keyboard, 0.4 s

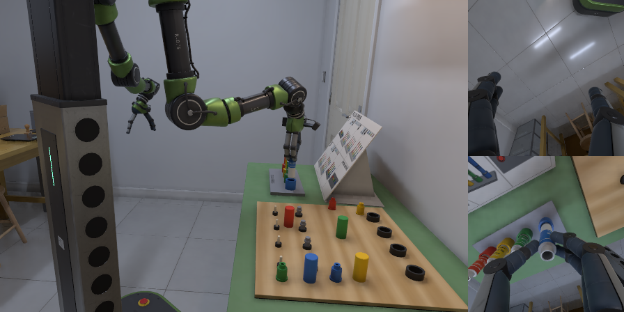R 214 296 1115, 0 100 -1, -46 -1 -89, 16, tips 0 -17 145, 12 15 147, -12 17 146. L -491 335 1744, 0 100 0, -70 0 -71, 126, tips 0 75 145, 12 -74 147, -12 -74 147. Base. Camera 433, 1 26 97, 100 -2 0

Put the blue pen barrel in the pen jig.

R> f1 s1 x15
